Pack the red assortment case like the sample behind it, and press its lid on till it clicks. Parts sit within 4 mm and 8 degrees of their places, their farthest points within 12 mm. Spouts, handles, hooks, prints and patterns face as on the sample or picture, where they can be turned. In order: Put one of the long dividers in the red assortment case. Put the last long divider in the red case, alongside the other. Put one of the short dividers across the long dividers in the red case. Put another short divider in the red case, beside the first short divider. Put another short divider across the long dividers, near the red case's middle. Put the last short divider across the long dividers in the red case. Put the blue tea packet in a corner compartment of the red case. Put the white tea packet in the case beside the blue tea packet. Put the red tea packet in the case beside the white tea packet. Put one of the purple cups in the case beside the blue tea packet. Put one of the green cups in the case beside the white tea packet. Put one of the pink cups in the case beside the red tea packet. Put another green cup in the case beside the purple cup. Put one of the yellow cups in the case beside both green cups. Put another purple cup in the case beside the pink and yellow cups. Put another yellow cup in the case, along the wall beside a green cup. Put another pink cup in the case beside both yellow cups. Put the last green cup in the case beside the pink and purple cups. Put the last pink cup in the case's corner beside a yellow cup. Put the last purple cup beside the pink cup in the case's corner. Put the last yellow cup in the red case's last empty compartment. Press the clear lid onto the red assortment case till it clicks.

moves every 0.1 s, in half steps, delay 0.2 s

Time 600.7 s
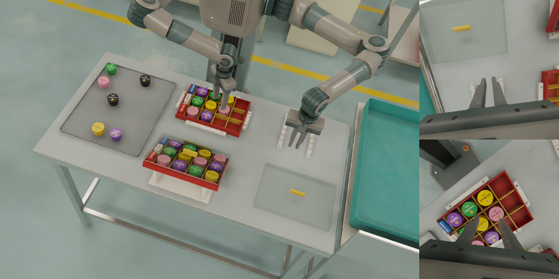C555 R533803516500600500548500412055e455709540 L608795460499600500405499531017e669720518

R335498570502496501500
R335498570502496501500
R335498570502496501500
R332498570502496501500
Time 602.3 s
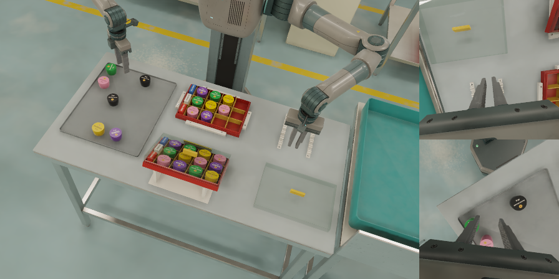C555 R425803560501600500556499417055e382720632 L607795460500600500405500531017e669720518

R466512514
R484508508
hold
R499500502
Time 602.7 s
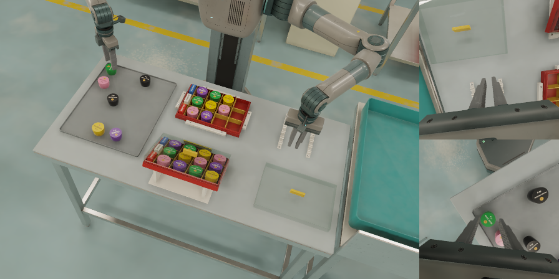C555 R413805565500600500557500418055e381724643 L607795460500600500405500531017e669720518

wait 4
R502498501
hold
hold
R503510502
R503522502
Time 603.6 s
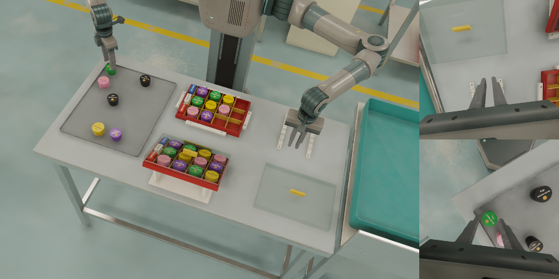C555 R412805565500600500557500418055e381725643 L607795460500600500405500531017e669720518

R503526502
R502522501
R502514501
hold
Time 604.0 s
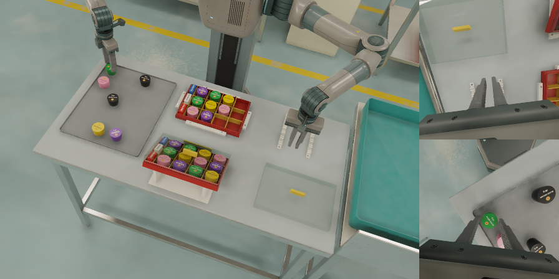C555 R413809565500600500557500418055e381726642 L607795460500600500405500531017e669720518

hold
hold
R502498501500500500497
R500498500500500500496
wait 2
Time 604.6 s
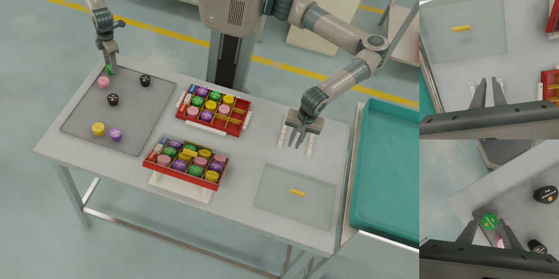C555 R413810565500600500557500418055e381726642 L607795460500600500405500531017e669720518

R500498503
hold
R500498503500500500497
hold
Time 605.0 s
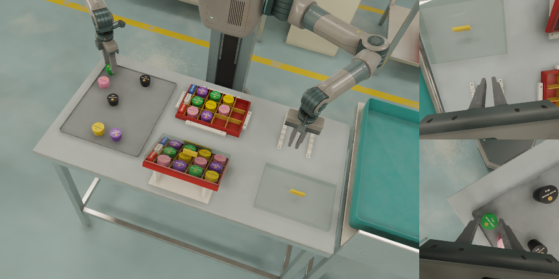C555 R413810565500600500557500418051e381726642 L607795460500600500405500531017e669720518

R502498501500500500497
hold
hold
R500490503
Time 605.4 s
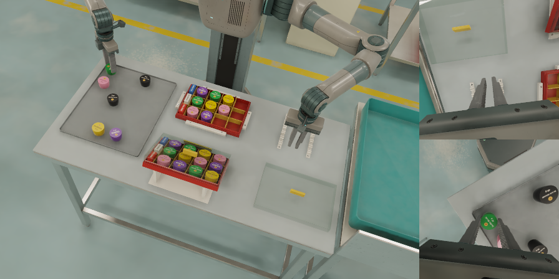C555 R413810565500600500557500418047e381726642 L607795460500600500405500531017e669720518

R502478501
R507454498498498499497
R516432492498492499496
R543422480500482500508e505458461
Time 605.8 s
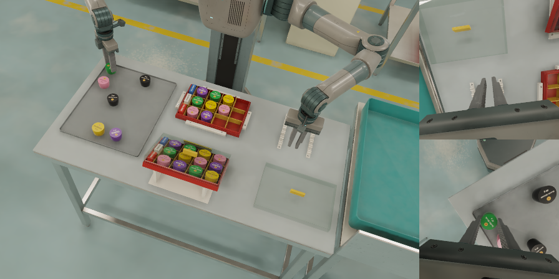C555 R413808565500600500557500418046e381726642 L607795460500600500405500531017e669720518

R572426462500470500500
R605444445502460501500
R630466433500454500500
R646484425500452500500e536444338
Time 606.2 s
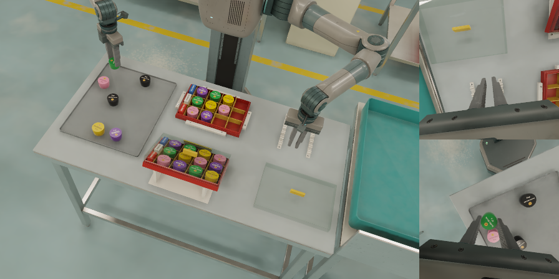C555 R421796561500600500567500425045e382720638 L607795460500600500405500531017e669720518

R651494422500452497500e549452331
R654496421500452497500e564454328
R654498421500452497500e575466330
R652498420498450499500e586474336
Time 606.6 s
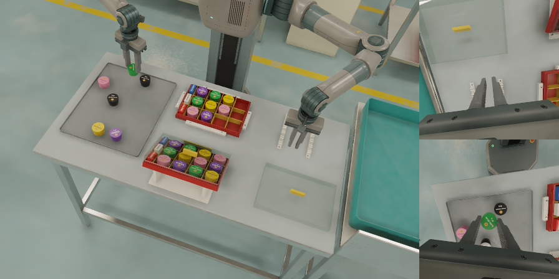C555 R444793548499600500585501447045e387711613 L607795460500600500405500531017e669720518

R652498420498450499500e595482344
R652500420498450499500e605490351
R652498420498452499500e613496360
R652500420500452497500e621502369
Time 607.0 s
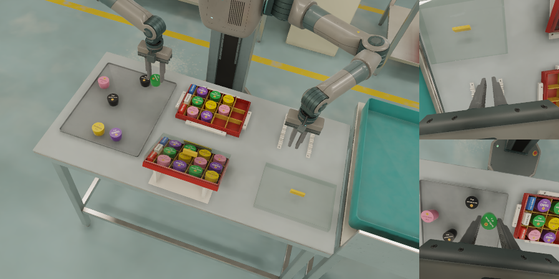C555 R470793534499600501596501473045e401705585 L607795460500600500405500531017e669720518

R652498420500452497500
R652498420498450496500
R649498421497450498500
R648500422497450498500
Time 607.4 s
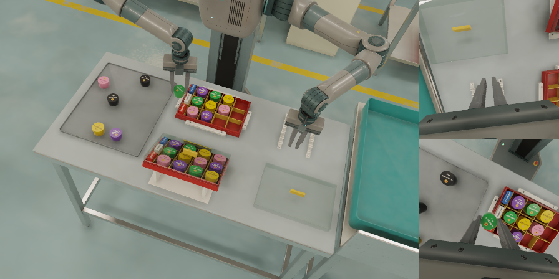C555 R496793520499600501600501501045e421704561 L608795460500600500405500531017e669720518

R641504424498452499500
R629512430498456499500e628530435
R612522440498460499500e616532448
R587530453496470499500
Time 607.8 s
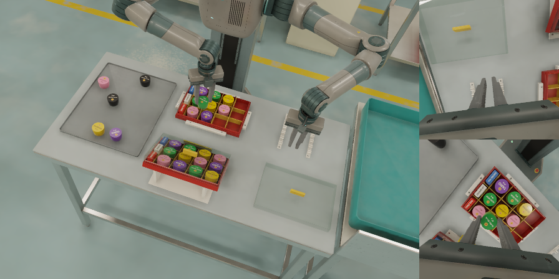C555 R521794507500600501595500530045e444708546 L608795460500600500405500531017e669720518

R564534466496480499500
R537530478
R519524489498496499500
R506516495
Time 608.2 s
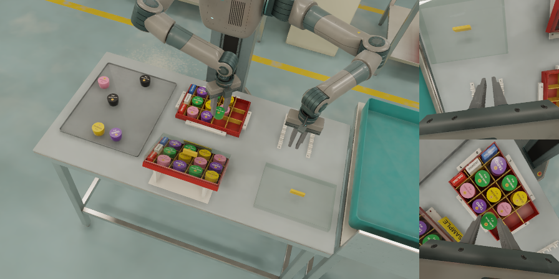C555 R536799499500600500589500546045e461712538 L608795460500600500405500531017e669720518

R501508498
hold
hold
R498498503
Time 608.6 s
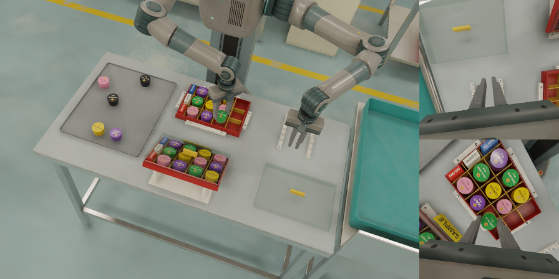C555 R537802498500600500588500547045e464715537 L607795460500600500405500531017e669720518

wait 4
R498498503
hold
hold
R498506503
R496518505
R496532505
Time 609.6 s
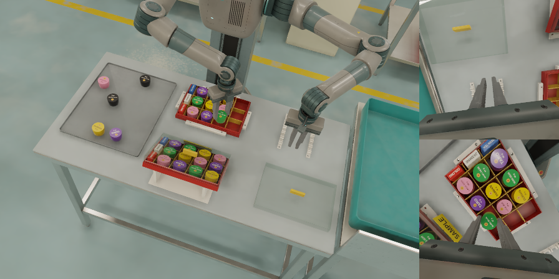C555 R537802498500600500588500547045e464715537 L608795460500600500405500531017e669720518

R498542503
R500536503
R500524503
R500510503
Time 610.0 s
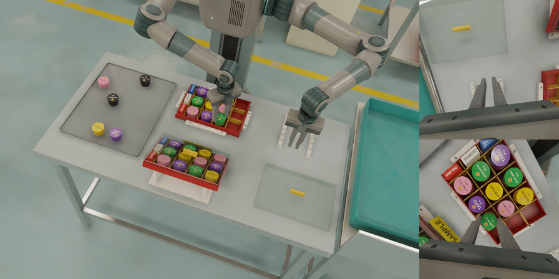C555 R537808498500600500588500547045e464718536 L608795460500600500405500531017e669720518

hold
hold
hold
R499498502500498500510
hold
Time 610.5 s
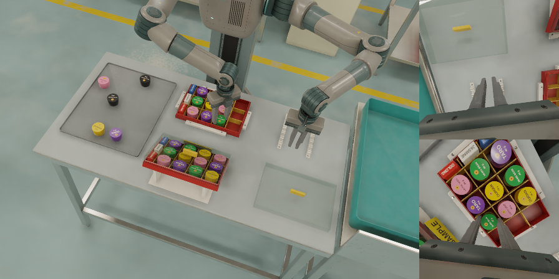C555 R537810498500600500588500547045e464720536 L608795460500600500405500531017e669720518

hold
hold
R499494504
R499484504
R495470504
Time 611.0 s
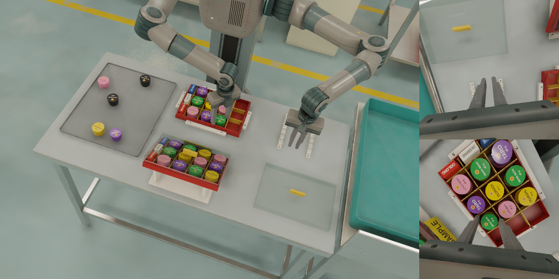C555 R537810498500600500588500547055e464720536 L608795460500600500405500531017e669720518

R488456506
R467456513500502500500
R437466522
R401482537500502500500
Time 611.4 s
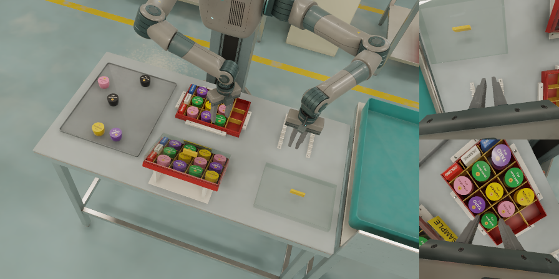C555 R536807498500600500588500547055e463718537 L608795460500600500405500531017e669720518

R368490547500502500500
R348496557500504500500
R338498560e360490574
R337498561e361492585
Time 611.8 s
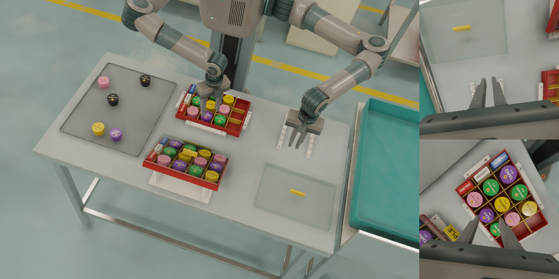C555 R523803503500600500589500546055e449714542 L608795460499600500405499531017e669720518

R337498561502502501500e367496594
R334498562502504501500e372502604
R334498562e379506611
R334500562e386508619
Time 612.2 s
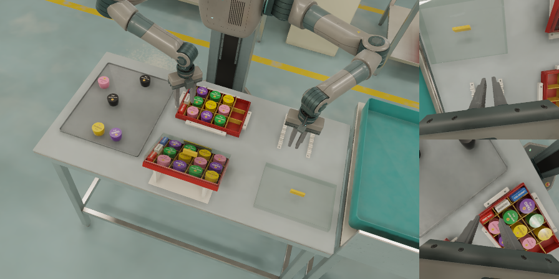C555 R495802513500600499589500545055e425713556 L607795460500600500405500531017e669720518

R334500562502502501500e394514625
R335500560502504501500e407512628
R335498560
R335498560500504500500
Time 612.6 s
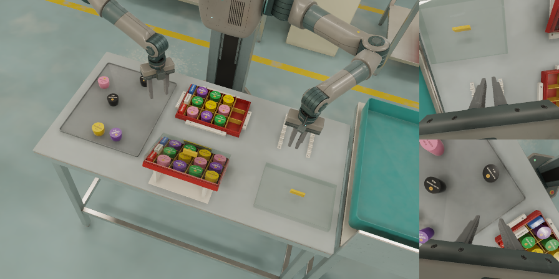C555 R467802522500600499590500543055e404714576 L607795460499600500405500531017e669720518

R334498562
R339500558e448522627
R348500557502502501500e461518614
R367502549e471514596
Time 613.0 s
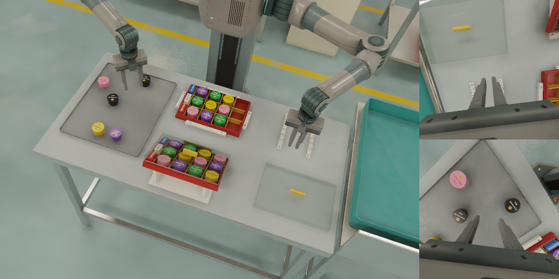C555 R439802532501600499591499542055e390717600 L607795460500600500405500531017e669721518

R389508543500504503500
R416512531
R443514522
R466512514
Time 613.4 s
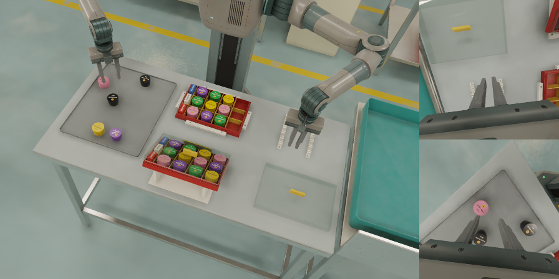C555 R415803541501600500591499541055e384720619 L607795460500600500405500531017e669720518

R484508508
hold
hold
hold
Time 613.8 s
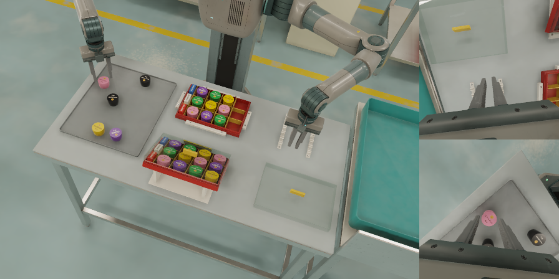C555 R408805543500600500592500540055e383722624 L607795460500600500405500531017e669720518

hold
hold
R502498501
R504498501
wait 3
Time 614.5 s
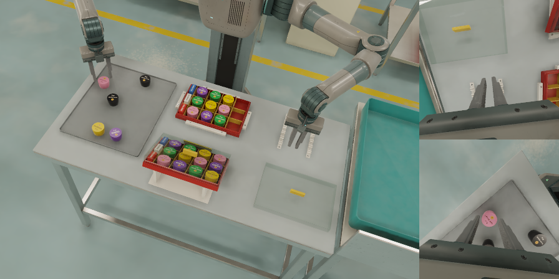C555 R408806543500600500592500540055e383722624 L607795460500600500405500531017e669720518

hold
R500510503
R500520503
R500526503
R499522502
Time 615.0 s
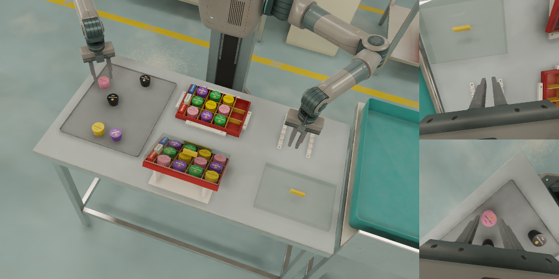C555 R408806543500600500592500540055e383723624 L607795460500600500405500531017e669720518

R499514502
hold
hold
hold
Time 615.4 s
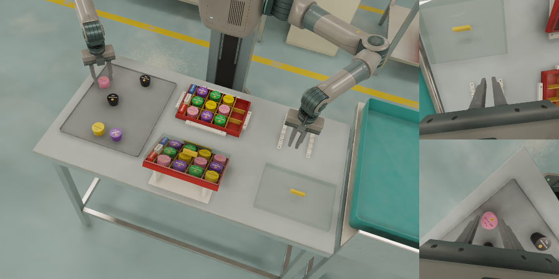C555 R408810543500600500592500540055e383724623 L607795460500600500405500531017e669720518

R502498501500500500497
R502498501500500500496
hold
R500498503500500500497
hold
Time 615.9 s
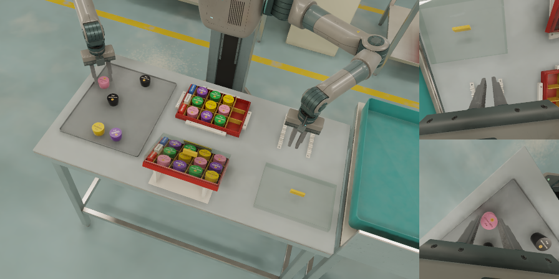C555 R408810543500600500592500540051e383724623 L607795460500600500405500531017e669720518

R500498503500500500497
hold
hold
R502498501500500500497
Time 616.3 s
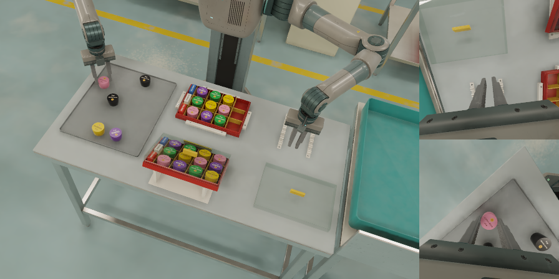C555 R408810544500600500592500540047e383724623 L607795460500600500405500531017e669720518

R502490501
R502480501
R507454498500494500500
R518432493500484500500
R546420483500464500500e509464472
R579424470500442500500e516458447
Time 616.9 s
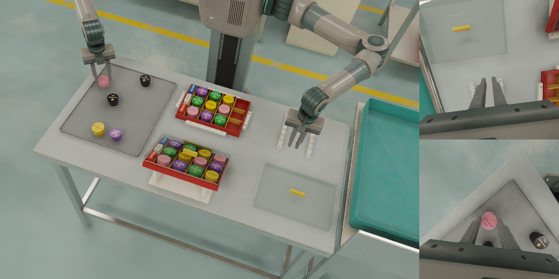C555 R408808543500600500591500540045e383723623 L607795460500600500405500531017e669720518

R614444457500422500500e526458414
R640466449500410500500e535466388
R657482444500406500500e543472375
R663492446500404500500e552480366
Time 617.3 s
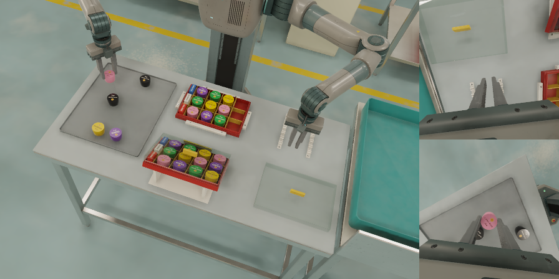C555 R419795539500600500576500565045e385717616 L607795460500600500405500531017e669720518

R666496448501404498500e562484364
R667498454501402498500e571488365
R667498457500402497500e580488370
R666500464500402497500e586494375
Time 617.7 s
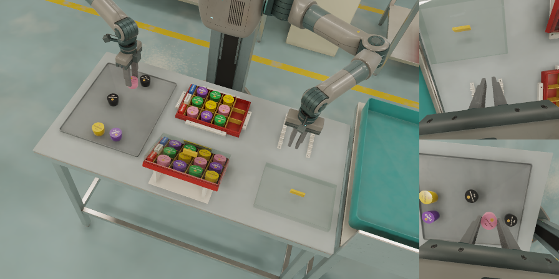C555 R446793529499600500530500595045e393713595 L607795460500600500405500531017e669720518

R668498468498404499500e597494378
R668498475498404499500e603500382
R669498481498404499500e611504389
R669498486500402497500e615508397
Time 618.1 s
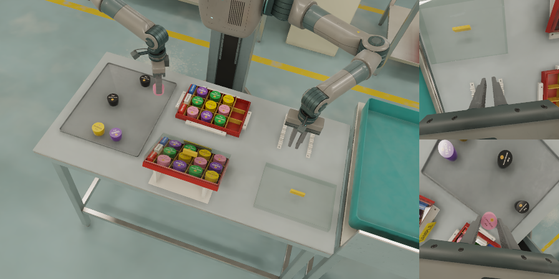C555 R474793522500600501473499596045e408710573 L607795460500600500405500531017e669720518

R670498492500402497500e623510403
R670498499498402499500e629510410
R670498505498404499500e636512418
R670498509498404499500e640516426
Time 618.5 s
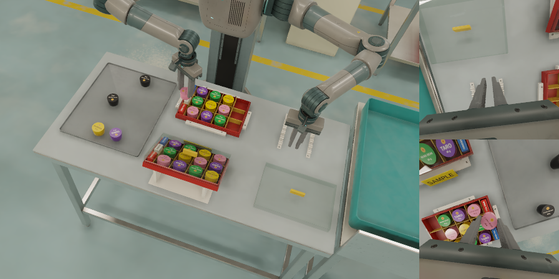C555 R506793519500600500420500560045e433711551 L608795460500600500405500531017e669720518

R670498512500404497500e646516435
R665504516500404497500
R651514517498410499500
R631522517498420499500
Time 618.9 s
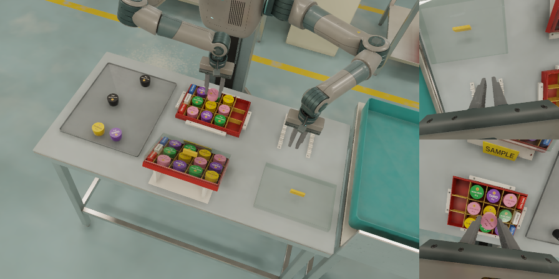C555 R532793519500600500401500515045e451712541 L608795460500600500405500531017e669720518

R601528512498440499500
R574532512498460499500
R545530507498478499500
R524524505
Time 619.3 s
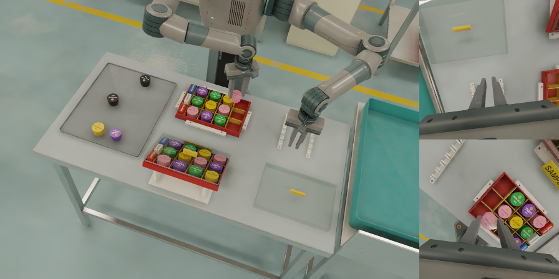C555 R555797522500600500405500468045e472717535 L608795460500600500405500531017e669720518

R510516503
R503508502
hold
hold
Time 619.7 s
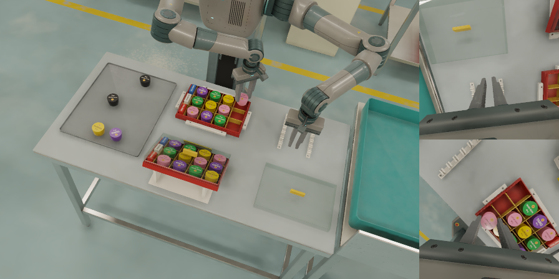C555 R561802522500600500409500458045e478720534 L608795460500600500405500531017e669720518

hold
hold
R498498503
R496498505
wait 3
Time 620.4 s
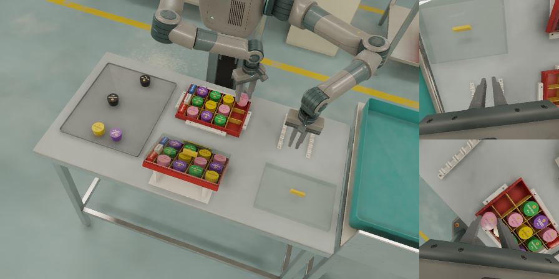C555 R561802522500600500409500459045e478721534 L608795460500600500405500531017e669720518

R499508502
R499518502
R499534502
R499542502
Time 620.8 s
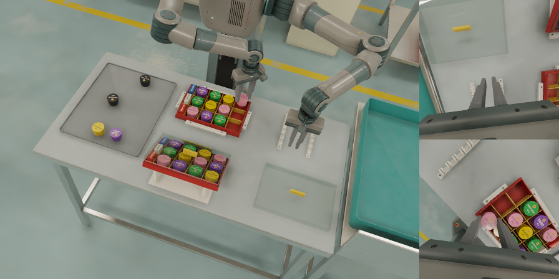C555 R561803522500600500409500459045e478721534 L608795460500600500405500531017e669720518

R499536502
R499524502
R499510502500500500500
hold
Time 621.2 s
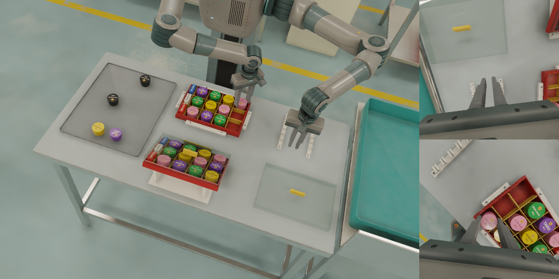C555 R561809522500600500409500459045e478725533 L608795460500600500405500531017e669720518

hold
hold
R499498502500500500510
hold
hold
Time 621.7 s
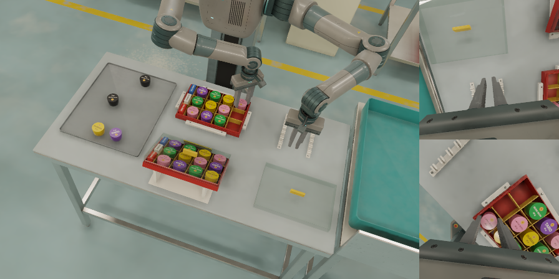C555 R561810522500600500409500459045e479726533 L608795460500600500405500531017e669720518

hold
R499494504
R499484504
R495470504500502500500
R487456500500508500500
R464456498500522500500
